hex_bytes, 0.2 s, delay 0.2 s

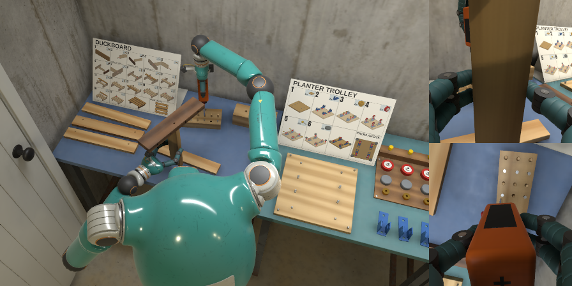R -57 1242 1170, 0 100 -2, -5 2 100, 35, tips 0 -25 144, 12 27 146, -12 27 146. L -167 1292 920, 66 1 75, 75 0 -66, 49, tips 0 33 145, 12 -34 146, -12 -33 146. Base. Camera 1483, -1 81 59, 100 1 0

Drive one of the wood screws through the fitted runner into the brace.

800800800800800800D708008008008008008008008008008077FD85C800800800BA2800800800800800800800800800800800800
